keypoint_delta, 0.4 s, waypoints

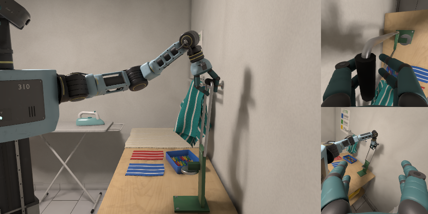R -380 -84 566, 79 15 60, 61 -35 -71, 112, tips 19 -66 131, 19 66 131, -19 66 131, -19 -66 131. L 204 97 1005, 40 91 6, -91 40 0, 18, tips 19 17 131, 19 -17 131, -19 -17 131, -19 17 131. Camera 1473, 0 16 99, 100 0 0

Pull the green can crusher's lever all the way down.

R499500501501500499501499499 L408515498499498508491503508t500500500i500500501m500500500r500500500
